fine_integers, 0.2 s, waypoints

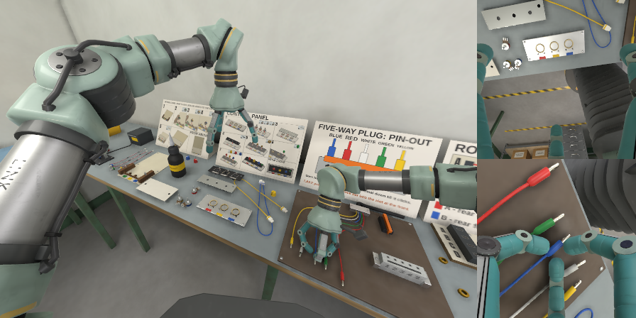R 396 -196 7, -50 17 -85, -13 96 26, 19, tips 0 -17 133, 15 9 133, -16 9 133. L 577 81 295, 0 0 -100, 0 -100 0, 142, tips 0 82 147, 71 -41 147, -71 -41 147. Base. Camera 115 7 518, 84 8 -54, 9 -100 0
39582,-19637,726,2680,-26105,-3059,1908,0,-1743,13280,1494,863,13267,-1554,896,13283,57660,8136,29508,-31399,-4,29,14210,0,8201,14657,7109,-4105,14653,-7108,-4106,14653,0,0,0

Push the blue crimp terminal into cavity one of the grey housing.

39386,-19647,490,2666,-26019,-3085,935,0,-1321,13265,1150,603,13254,-1054,596,13283,57683,8121,29497,-31396,-6,30,14210,0,8201,14657,7109,-4105,14653,-7108,-4106,14653,25,2,0
